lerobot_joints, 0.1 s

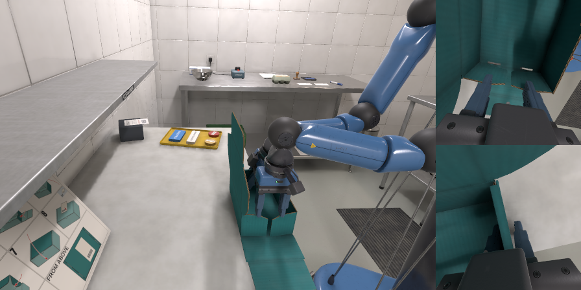R joints -14 18 73 -15 -70 18, 615 -136 877, 41 -15 -90, -5 -99 14, 22. L joints -14 31 67 0 -97 -77, 603 88 940, 3 0 -100, -100 1 -3, 53. Torso joints 778. Base. Camera 808 614 1387, -10 -90 -43, -99 10 3
{"right_j1.pos": -14.1, "right_j2.pos": 17.7, "right_j3.pos": 73.1, "right_j4.pos": -15.0, "right_j5.pos": -69.8, "right_j6.pos": 17.9, "right_grip.pos": 23, "left_j1.pos": -13.7, "left_j2.pos": 31.2, "left_j3.pos": 66.9, "left_j4.pos": -0.3, "left_j5.pos": -97.0, "left_j6.pos": -77.0, "left_grip.pos": 57, "t1.pos": 777.7, "forward.pos": 0.0, "left.pos": 0.0, "turn_left.pos": 0.0}

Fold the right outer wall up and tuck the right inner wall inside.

{"right_j1.pos": -14.9, "right_j2.pos": 20.4, "right_j3.pos": 64.7, "right_j4.pos": -18.6, "right_j5.pos": -66.3, "right_j6.pos": 22.0, "right_grip.pos": 36, "left_j1.pos": -13.4, "left_j2.pos": 32.2, "left_j3.pos": 62.6, "left_j4.pos": 0.2, "left_j5.pos": -95.0, "left_j6.pos": -77.3, "left_grip.pos": 58, "t1.pos": 775.3, "forward.pos": 0.0, "left.pos": 0.0, "turn_left.pos": 0.0}
